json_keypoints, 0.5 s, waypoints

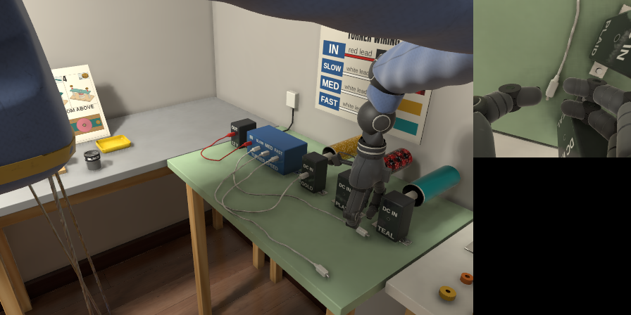R 734 -288 41, 0 1 -100, 97 23 0, 24, tips 0 -24 158, 15 22 160, -15 22 160. Base. Camera 54 -701 586, 54 71 -45, 79 -61 -2
{"arm": {"points": [734.2, -288.9, 161.0, 712.9, -293.0, 41.0, 755.4, -283.1, 41.0], "thumb": [0.0, -23.8, 158.4], "index": [15.2, 22.4, 160.3], "middle": [-15.2, 22.4, 160.0]}, "base": [0.0, 0.0, 0.000]}

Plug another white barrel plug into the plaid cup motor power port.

{"arm": {"points": [736.6, -286.8, 118.6, 715.6, -291.1, -1.4, 758.2, -282.5, -1.3], "thumb": [0.0, -24.3, 159.0], "index": [15.2, 22.1, 160.2], "middle": [-15.2, 22.3, 160.0]}}
